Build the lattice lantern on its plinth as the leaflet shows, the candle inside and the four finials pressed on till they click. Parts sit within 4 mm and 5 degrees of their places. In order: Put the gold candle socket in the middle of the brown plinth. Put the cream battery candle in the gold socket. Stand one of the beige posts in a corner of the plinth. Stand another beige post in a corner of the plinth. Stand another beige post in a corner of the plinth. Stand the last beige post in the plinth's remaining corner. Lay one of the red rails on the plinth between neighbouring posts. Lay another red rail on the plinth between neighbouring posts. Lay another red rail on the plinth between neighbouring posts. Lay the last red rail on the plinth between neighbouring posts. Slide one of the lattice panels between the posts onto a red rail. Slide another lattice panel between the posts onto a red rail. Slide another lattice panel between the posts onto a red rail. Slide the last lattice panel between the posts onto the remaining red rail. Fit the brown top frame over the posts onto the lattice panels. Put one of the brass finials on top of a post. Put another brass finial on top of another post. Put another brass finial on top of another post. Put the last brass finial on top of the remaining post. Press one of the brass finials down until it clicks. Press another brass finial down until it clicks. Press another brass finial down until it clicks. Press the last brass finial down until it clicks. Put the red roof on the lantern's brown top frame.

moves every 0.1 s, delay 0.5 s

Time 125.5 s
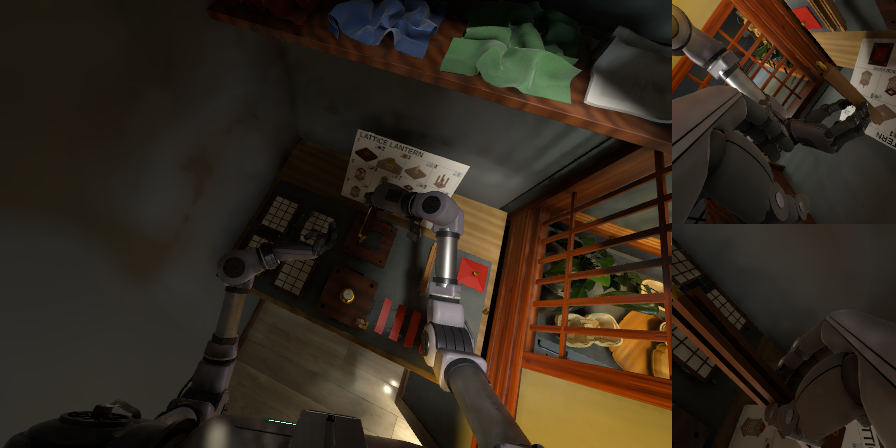C569 R531670330492595531410480538016t515532624i522563625m505563625r488542556l472540551e561646232 L490638304550489586416469545043t515482625i523424625m505424625r489460566l473462559e429652199

R478474498496500507500
R483480497497499505500
R489487497498499503500
R495494498
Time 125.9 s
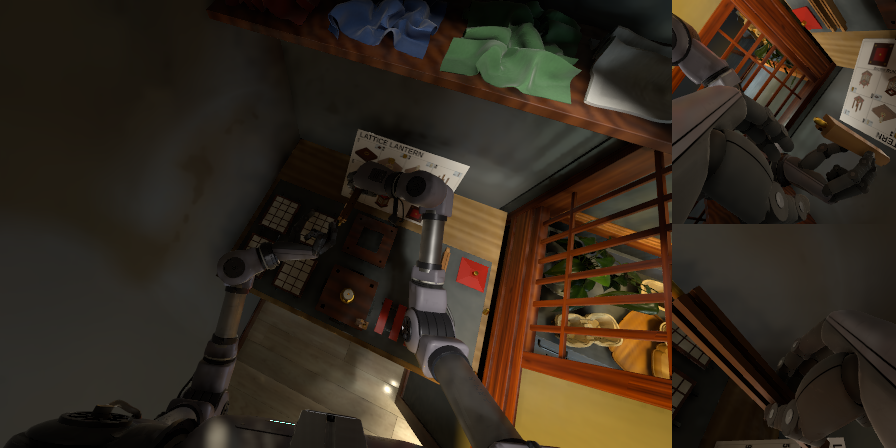C569 R515651336486594531414473543016t515532624i522563625m505562625r488543556l472540551e550642240 L490638304550489586416469545043t515482625i523424625m505424625r489460566l473462559e429652199

hold
hold
L502500506500501500500t500498500i500502500m500502500
L504499512500502499500t500495500i500505500m500505500
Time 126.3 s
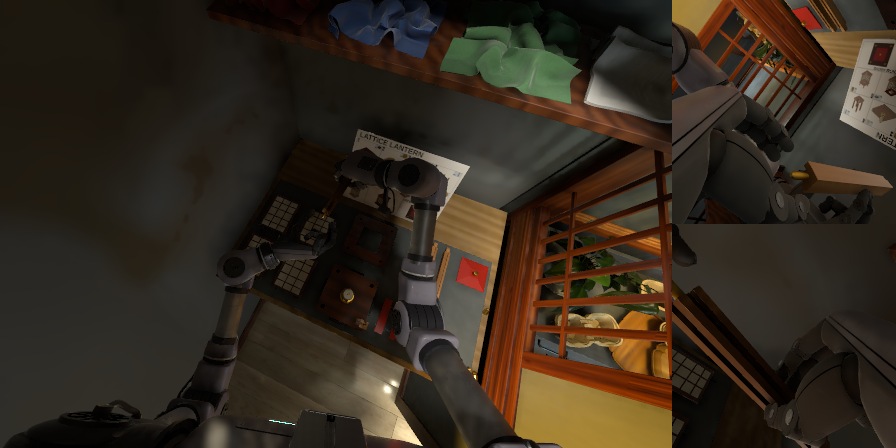C569 R506641335479594526416469545016t515532624i522563625m505562625r488543556l472540551e544639244 L490638304550489586416469545043t515482625i523424625m505424625r489460566l473462559e429652199

L506499516500502497500t500495500m500505500
L506499517500502497500t500495500i500505500m500505500
L504499512t500495500i500505500m500505500
L502499506t500495500i500505500m500505500
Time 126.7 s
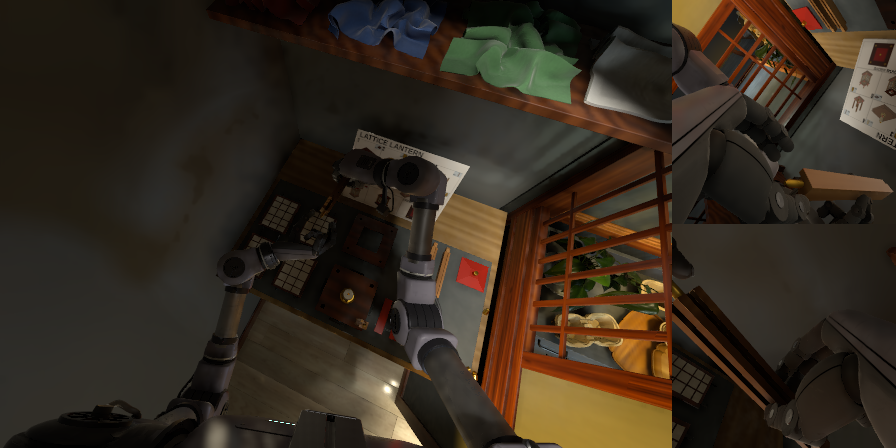C569 R505640334478594526416468545016t515532624i522563625m505562625r488543556l472540551e543639245 L490638304550489586416469545043t515482625i523424625m505424625r489460566l473462559e429652199

Lt500495500i500505500m500505500
L500500501500500499500t500495500i500505500m500505500
Lt500495500i499505500m500505500
L500500500t501500500i499506500m500501500
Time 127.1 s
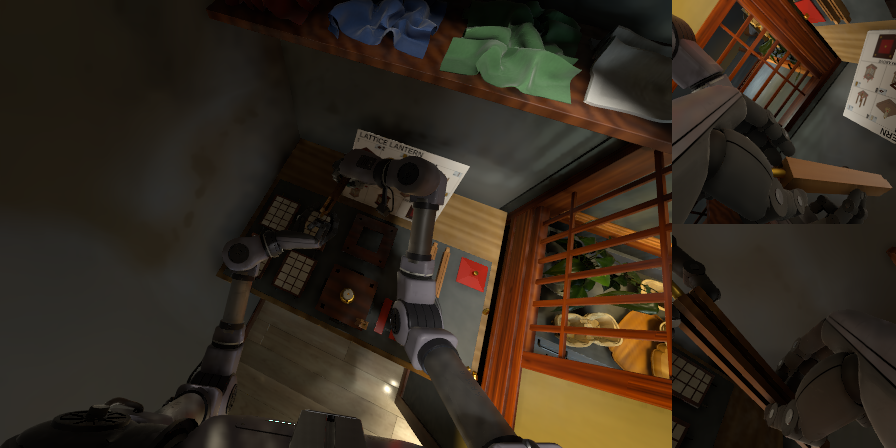C569 R505640334478594526416468545016t515532624i522563625m505562625r488543556l472540551e543639245 L492637311553487584417472548031t515476625i523430625m505430625r489460566l473462559e432653207

Lt502488496i500505498m500505497r500500499
Rt502527489 Lt503476491i499510496m500510495r500500497l500500497
Lt504467486i499514494m500514493
Lt503470488r500500497
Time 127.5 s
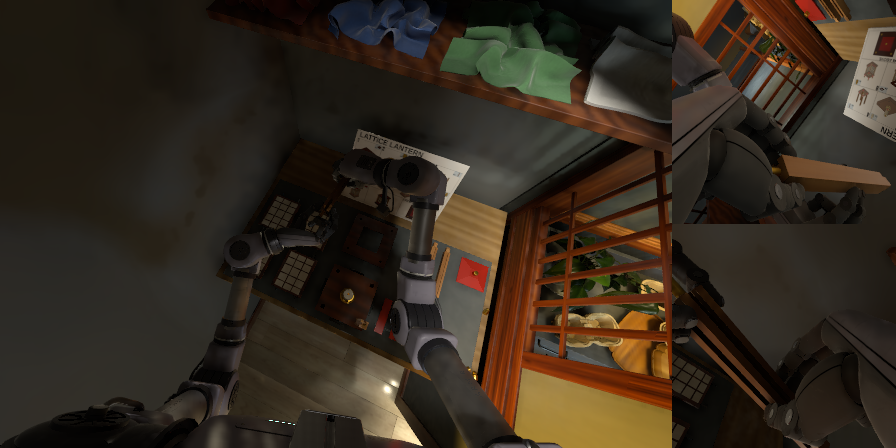C569 R505640334478594526416468545016t515532624i522563625m505562625r488543556l472540551e543639245 L493637311553486584417472548020t515471625i522436626m505436626r489460566l473462559e433653208

Rt501521493i499488496m500489495 Lm500515494r500500497l500500498
Rt500507498i500496499m500496499 Li499515495l500500498
R500499500t500499500i500501500m500501500 L500499500r500500497l500500498
hold
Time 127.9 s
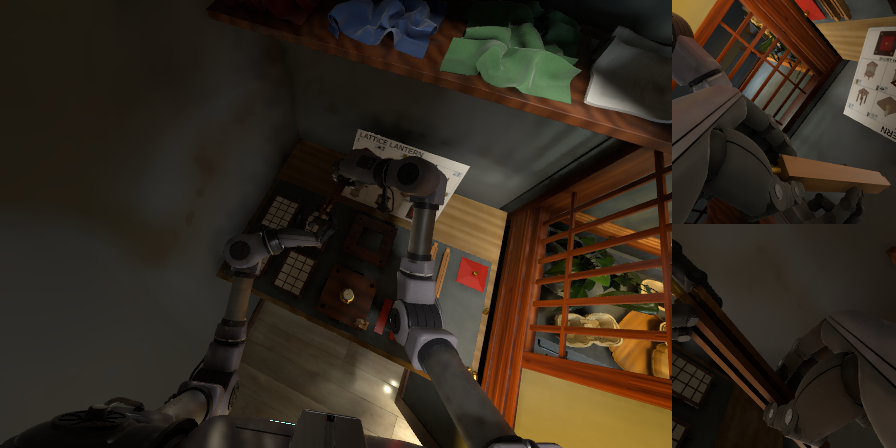C569 R505640334478594526416468545016t515532624i522563625m505562625r488543556l472540551e543639245 L493637311553486584417472548017t515469624i522437625m505437625r489460564l473462558e433653208

Ri500501500 Li499515494r500499497l500499498
Rt500500499m500501500
R500499500t500498500i500503500m500503500
R501496499t500493500i501507500m500507500r500499503l500499502 Lr500499498l500499498
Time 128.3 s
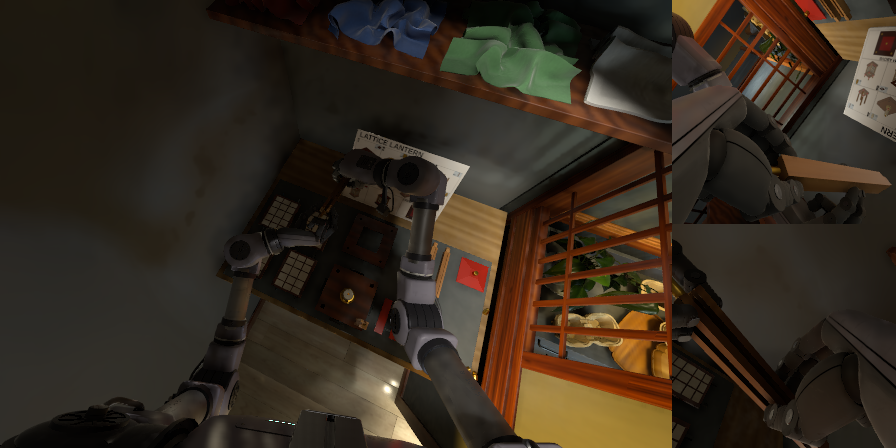C569 R505640334478594526416468545018t515531624i522563625m505563625r488543556l472540551e543639245 L493637311553486584417472548016t514469624i522437625m505437625r489460561l473462555e433653208

R503492497t500489501i501510500m500509500r500498506l500499504
R507488495500500501500m500508500r500498508l500499505
R511486492501499502500l500499505 L500501498499500501500
R519491488502497503500i500501500r500500504l500499504 L501506490494501503500
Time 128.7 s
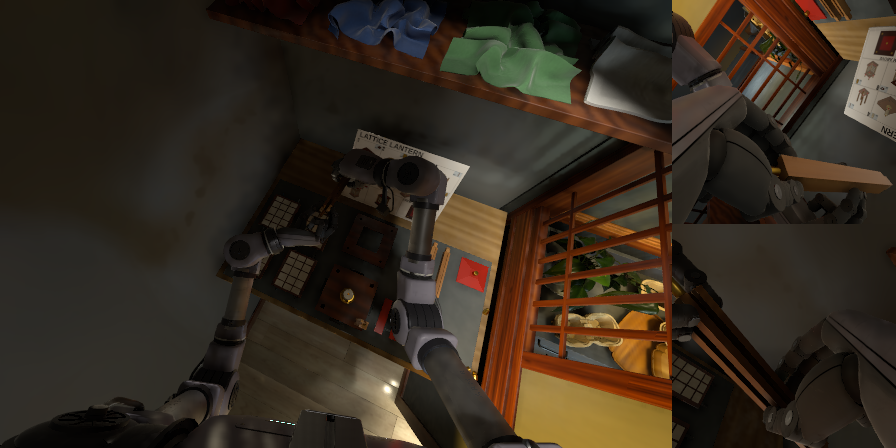C569 R505640334478594526416468545021t515529624i522565625m505565625r488543556l472540551e543639245 L493637311553486584417472548016t514469624i522438625m505438625r488459557l473461553e433653208

R527500484503496503500l500499503 L502513479488503505500
R534512482503497501500r500500502 L503521464480504509500
R537523481503497499500 L503527453473503512500
R539532481502497496500 L500529449469500514500
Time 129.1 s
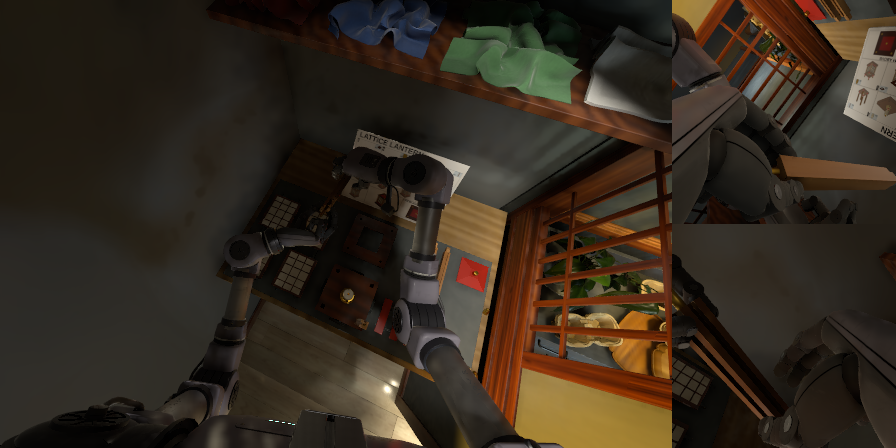C569 R508635333477594526417467544041t515519624i523575625m505574625r489540563l473539555e545639245 L493637311553487584417472548016t514469624i522438625m505438625r488458556l472460551e433653208

R541537481501499494500 L498529449467497514500
R542541480500500492500 L496528451466493514500
R544545478500500491500 L494527451465490514500
R545545478500500490500 L493524455466487513500
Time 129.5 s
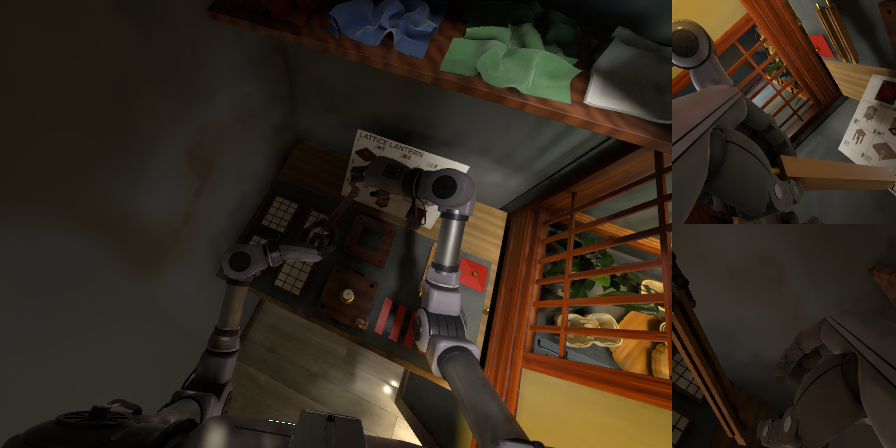C569 R520637326473592529415463539043t515518625i523576625m505575625r489540566l473538559e556642240 L494645299556513582422476557016t514469624i522438625m505438625r488458556l472460551e430653203

R546546478500500489500 L492523458468485513500
R545545477500501489500 L493521464472486511500
R544544477500501489500 L495518473479488509500
R544543477501501488500 L496514484487492506500
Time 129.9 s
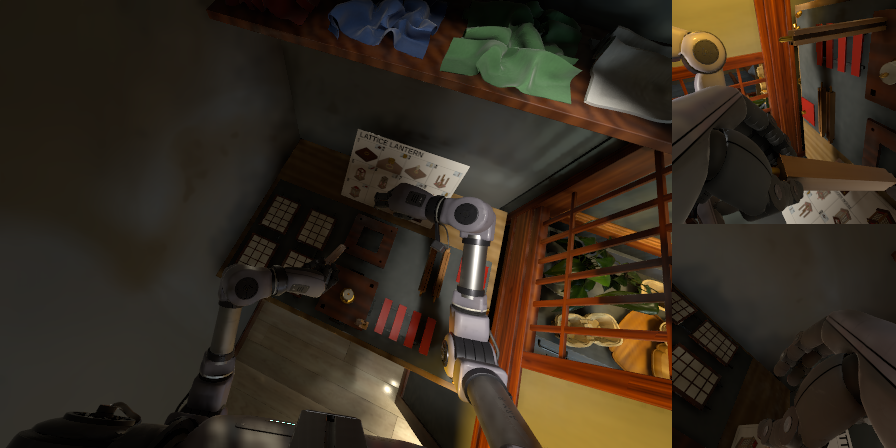C569 R539654317482594530412471537043t515518625i523576625m505575625r489540566l473538559e572646226 L492660277543561567421489560016t514469624i522438625m505438625r488458556l472460551e430651192

R540538479501501488500 L499510492494496503500
R529528484501501491500 L499505498497499501500
R519517489501500494500 L500501500499500500500
R510509495
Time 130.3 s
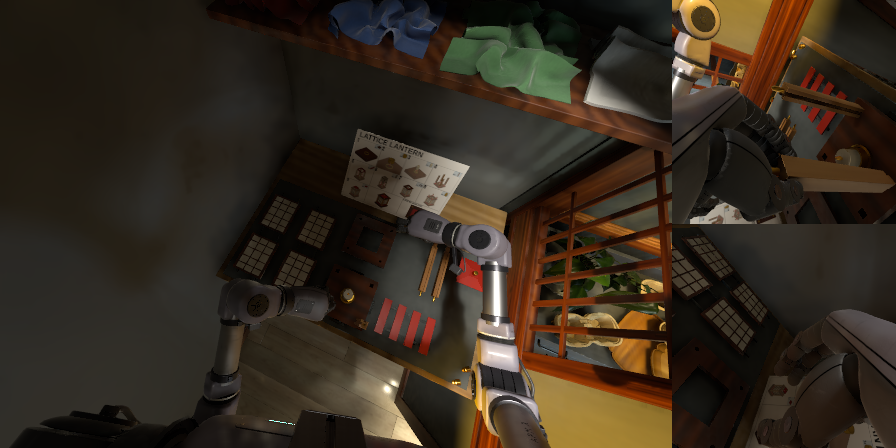C569 R559674307497595530408485537043t515518625i523576625m505575625r489540566l473538559e585645211 L488671259518590540410498544016t514469624i522438625m505438625r488458556l472460551e436649183

hold
hold
hold
L500501500501499499500
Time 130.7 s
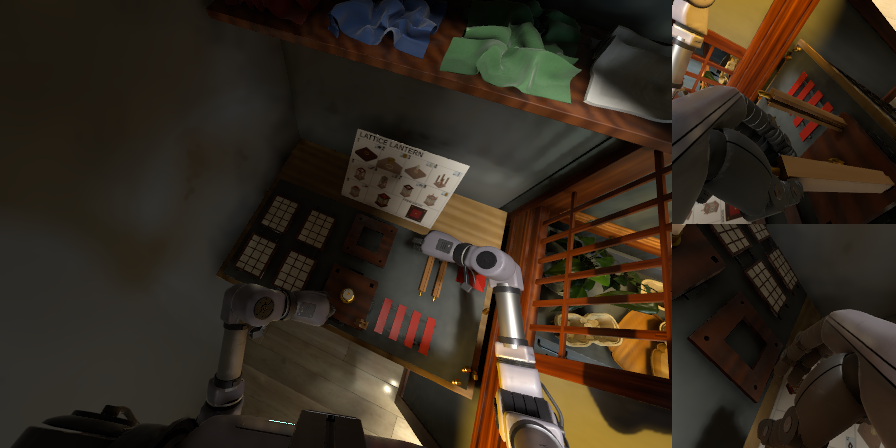C569 R574688300510594531407497538043t515518625i523576625m505575625r489540566l473538559e593643200 L487674255512594532408499539016t514469624i522438625m505438625r488458556l472460551e438648180

hold
L499501499501499499500
L500501499502499499500
R500500499 L500502500
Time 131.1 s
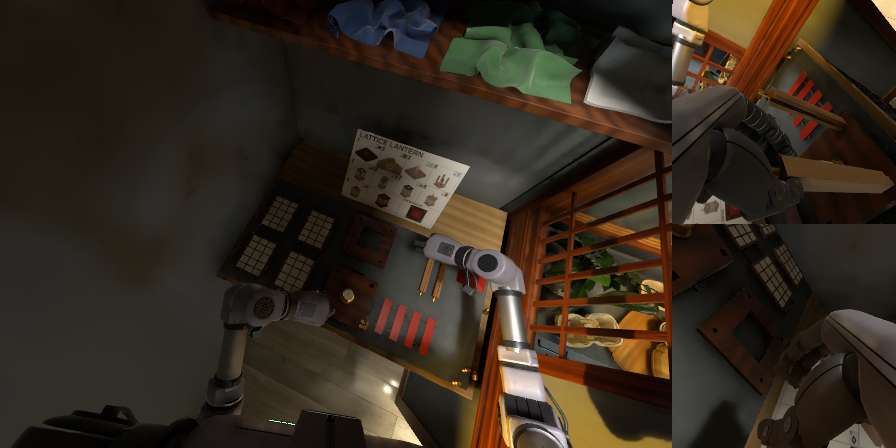C569 R577690298513594532407500537043t515518625i523576625m505575625r489540566l473538559e594642198 L487674255512594532408498539016t514469624i522438625m505438625r488458556l472460551e438648180

L500502500
L500502500
L500502500
hold
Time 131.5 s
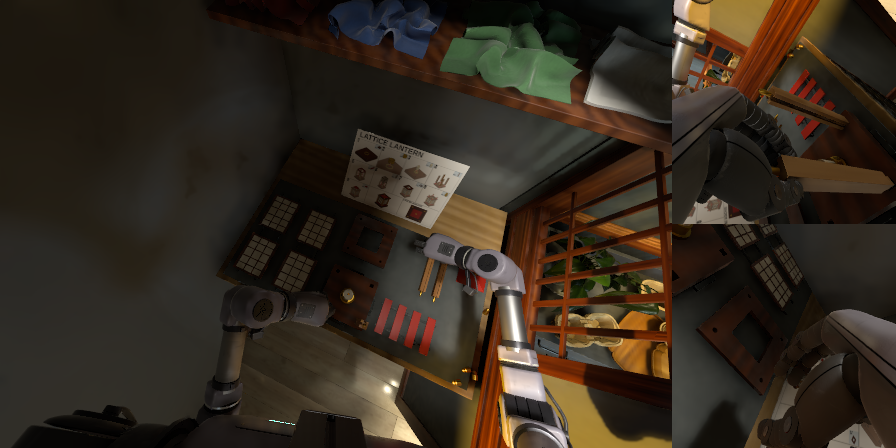C569 R577690298513594532407500537043t515518625i523576625m505575625r489540566l473538559e594642198 L487675255513593534407499538016t514469624i522438625m505438625r488458556l472460551e437647179

hold
hold
hold
L500501500
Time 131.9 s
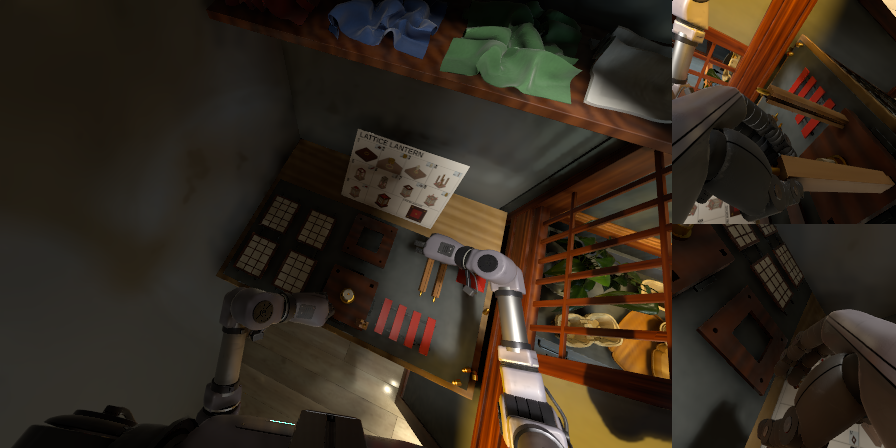C569 R577690298512594532407500538043t515518625i523576625m505575625r489540566l473538559e594642198 L487676255513593535407499538016t514469624i522438625m505438625r488458556l472460551e437647178

L500503500
L500504500
L500506500
L500508500
L500510499
L500511499
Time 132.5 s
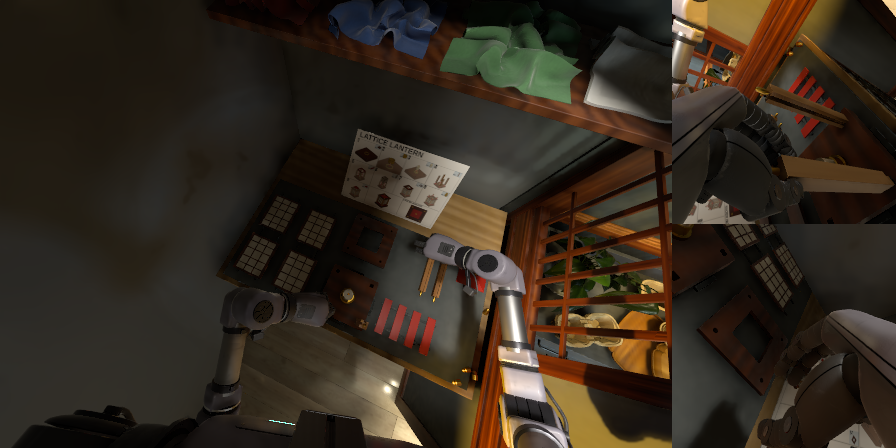C569 R577690298513594532407500538043t515518625i523576625m505575625r489540566l473538559e594642198 L487676255513593535407499538016t514469624i522438625m505438625r488458556l472460551e437647178

L500508500
L500505501
hold
L500501500
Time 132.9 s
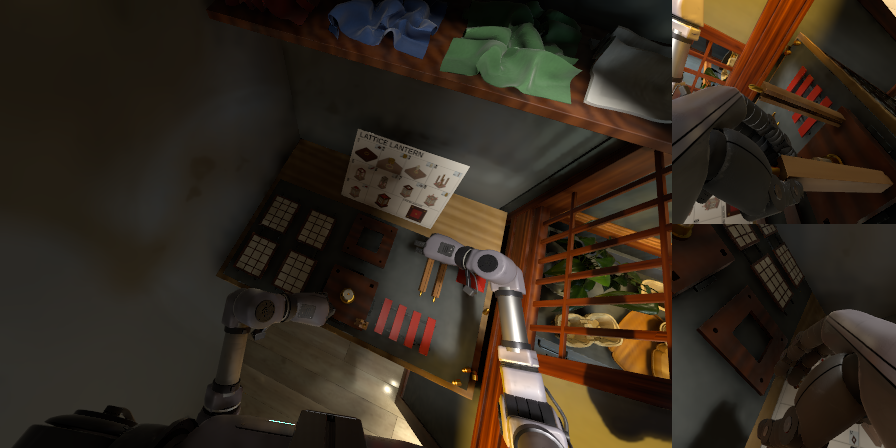C569 R577690298513594532407500538043t515518625i523576625m505575625r489540566l473538559e594642198 L487679255513593535407499538016t514469624i522438625m505438625r488458556l472460551e437646177

hold
hold
R504510499 Lt504477492i499511497m500512495r500499500
R510522497499500500500 Lt501492498i500504499m500504498
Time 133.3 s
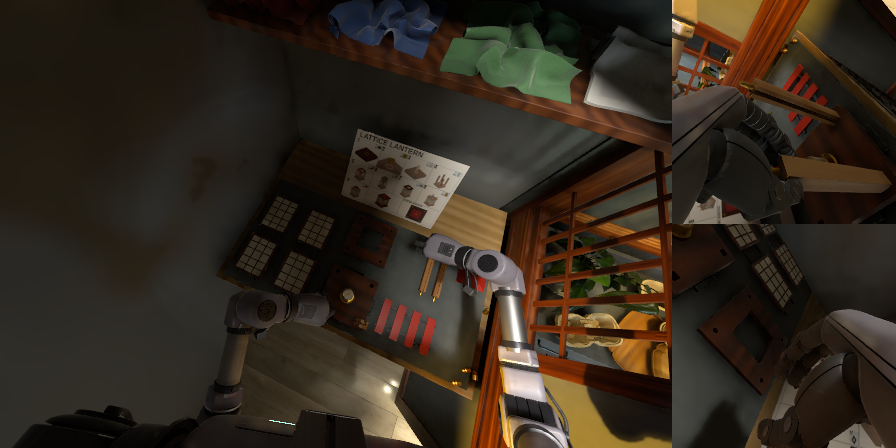C569 R577690298513594532407500538043t515518625i523576625m505575625r489540566l473538559e594642198 L487683255513593535407499537016t514469624i522438625m505438625r488458556l472460551e437646177

R517537493499500501500 Lt500501500i500499500m500499500r500501500
R523549491 Lr500501500
R524554490500501500500 L500500499i500499500m500499500
R522552492501502499500 L500497499t500500499
R516539495501502498500 L499488498t500502500i500497500m500497500
R508523498 L498479498500499499500t500507500i501493500m500494500r500501503l500501502
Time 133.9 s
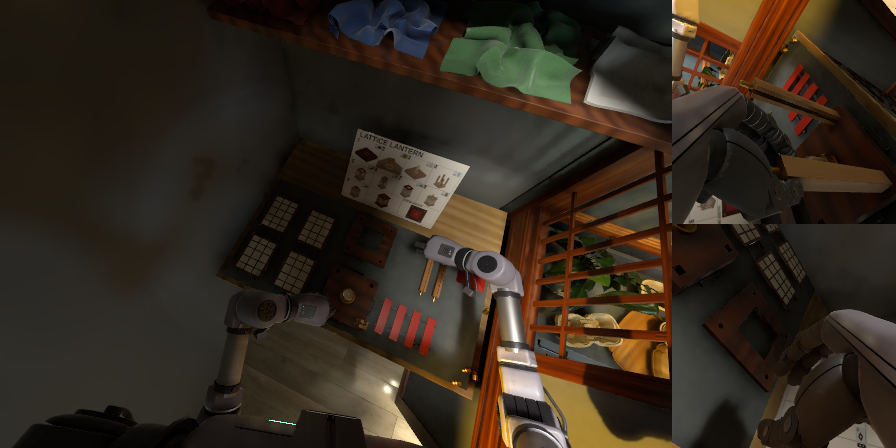C569 R579695297512594531407500538043t515518625i523576625m505575625r489540566l473538559e594643198 L487683255513593535407499538017t514469624i522437625m505437625r488457556l472460551e437646177

R503511500 L500470505502494497500t501509500i501491500m500492500r500501505l500501504
R500504500 L502463516505489494500t501507500r500501505l501502505
L504463533507483491500i500498500r500501506l500501505
L504466548510477489500r500501505l500501504
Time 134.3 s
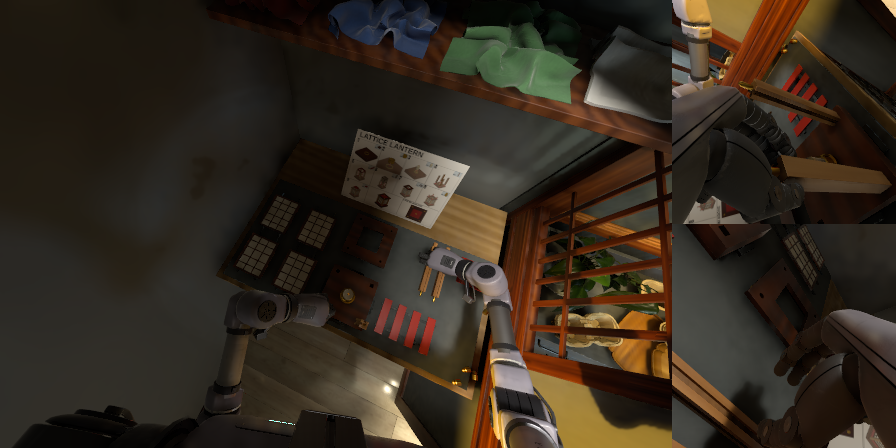C569 R589717294512594531408499539043t515518625i523576625m505575625r489540566l473538559e591644201 L487682255513593535407499537021t514471624i522436625m505435626r488458556l472460551e437646176

L503470557511474488500r500500504l500500503
L500473560512473487500
L497474563512473485500t500499500
L495475561512474484500
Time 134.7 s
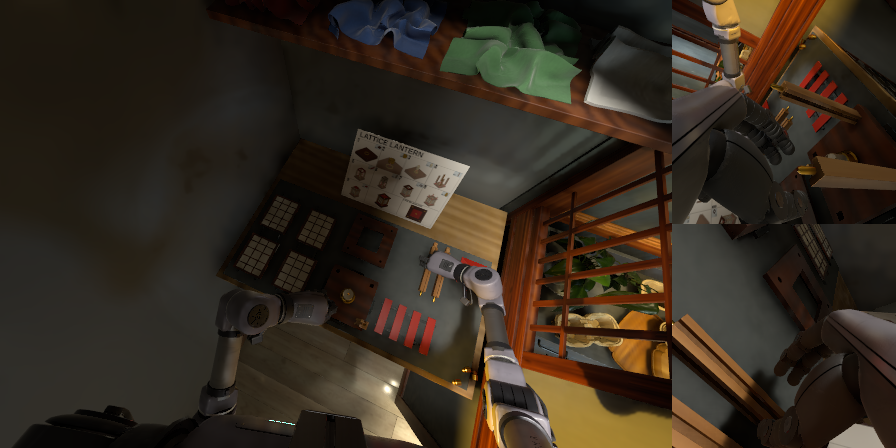C569 R591724293513594532408500540043t515518625i523576625m505575625r489540566l473538559e589645203 L487670257514591539404502529037t515479624i523427625m505428626r489459560l473462555e434646178

L494474560512475483500
L494476553510479483500
L494481542508484486500
L495488526506490491500
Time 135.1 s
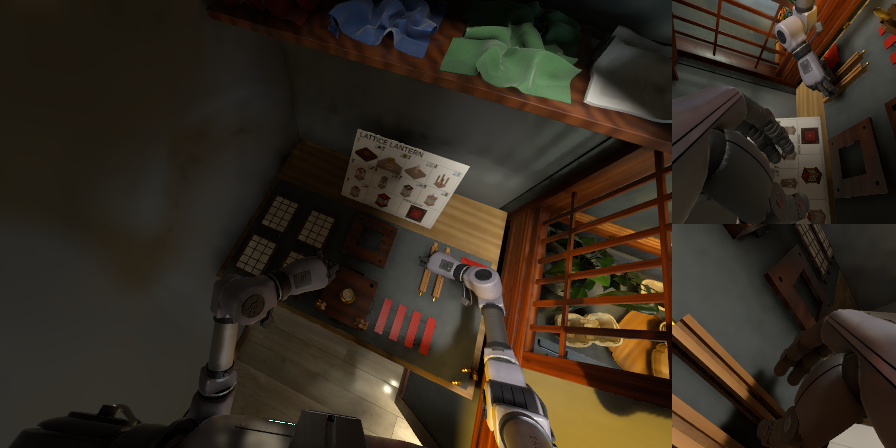C569 R591724293513594532408500540043t515518625i523576625m505575625r489540566l473538559e589645203 L488656282511581557402518494039t515480624i523427625m505427626r489460565l473463559e433650188

R500500499 L497495512504494495500
L499499504
hold
hold
